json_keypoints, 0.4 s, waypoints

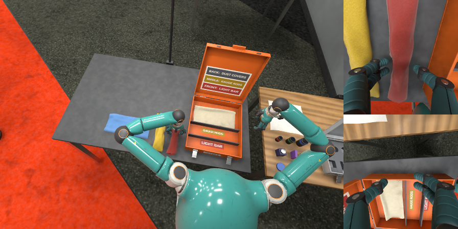R 488 -213 178, 8 -1 -100, -100 2 -8, 55, tips 0 -37 145, 12 36 147, -12 36 146. L 392 267 41, -1 0 -100, -1 -100 0, 50, tips 0 34 145, 12 -33 147, -12 -33 147. Base. Camera -45 277 1124, 46 3 -89, 15 -99 5
{"right": {"points": [479.2, -211.9, 298.1, 525.9, -213.9, 181.3, 450.6, -212.1, 175.6], "thumb": [0.0, -36.9, 145.4], "index": [11.5, 35.6, 146.5], "middle": [-11.5, 35.7, 146.4]}, "left": {"points": [393.1, 267.4, 161.1, 392.1, 232.5, 41.1, 392.6, 302.4, 41.2], "thumb": [0.0, 34.3, 145.3], "index": [11.5, -32.7, 146.6], "middle": [-11.5, -32.6, 146.6]}, "base": [0.0, 0.0, 0.000]}

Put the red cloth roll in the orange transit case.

{"right": {"points": [479.3, -211.9, 298.0, 526.2, -213.9, 181.2, 450.4, -212.1, 175.5], "thumb": [0.0, -37.3, 145.4], "index": [11.5, 35.6, 146.4], "middle": [-11.5, 35.8, 146.3]}, "left": {"points": [393.1, 267.5, 142.1, 392.3, 232.4, 22.1, 392.7, 302.7, 22.1], "thumb": [0.0, 34.4, 145.2], "index": [11.5, -33.5, 146.5], "middle": [-11.5, -33.4, 146.4]}, "base": [0.1, -0.1, 0.000]}
